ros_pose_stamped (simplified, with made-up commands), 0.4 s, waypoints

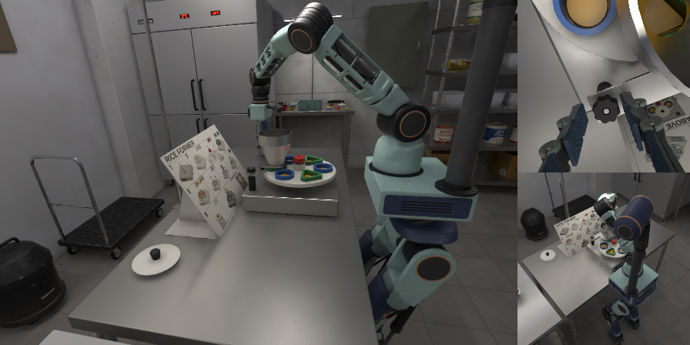R 490 -221 166, 1 0 -100, 13 99 0, 44. Base. Camera 256 839 502, 22 -90 -38, -98 -21 -6
pose: {position: {x: 0.4896, y: -0.2214, z: 0.1661}, orientation: {x: 0.063, y: 0.998, z: 0.002, w: 0.005}}
gripper: {position: 0.0439}
base: {forward: 0.0000, left: 0.0000, turn_left: 0.000}

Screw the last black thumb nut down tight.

pose: {position: {x: 0.4896, y: -0.2204, z: 0.1648}, orientation: {x: -0.162, y: 0.987, z: 0.003, w: 0.002}}
base: {forward: -0.0001, left: -0.0001, turn_left: 0.000}
